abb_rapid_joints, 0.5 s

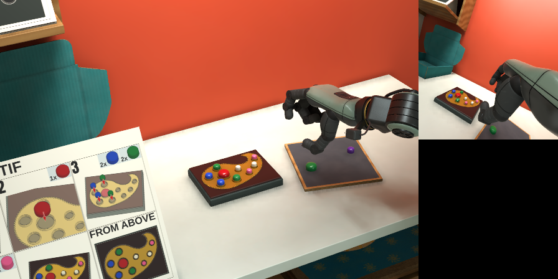R joints -69 -8 116 -45 -47 60, 366 462 160, 38 49 -79, 77 30 56, 33, tips 20 20 134, 21 93 135, 8 52 89, -13 48 79. Torso joints 693. Camera -843 790 899, 85 -10 -51, -16 -99 -7
MoveAbsJ [-69.1,-7.9,115.6,-44.6,-47.1,59.9], vmax, fine, tool0;
g_MoveTo 33.4;
Set_thumb [20.4,20.0,133.5];
Set_index [20.8,92.6,135.3];
Set_middle [7.7,52.3,89.4];
Set_ring [-13.3,48.4,79.2];
Set_torso [693.0];

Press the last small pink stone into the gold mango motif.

Stop;
